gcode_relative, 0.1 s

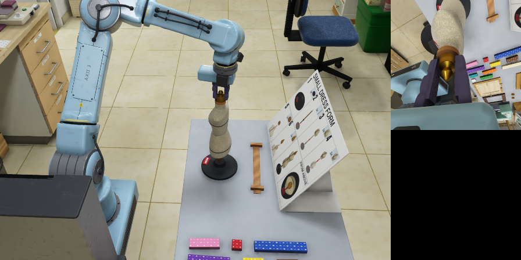R 332 -381 320, 1 1 -100, -22 -98 -1, 22. Base. Camera -571 -374 971, 75 7 -66, 7 -100 -3

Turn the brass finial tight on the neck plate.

G91 G1 X-1.8 Y0.9 Z0.0 A0.0 B0.0 C-10.8 S0.0
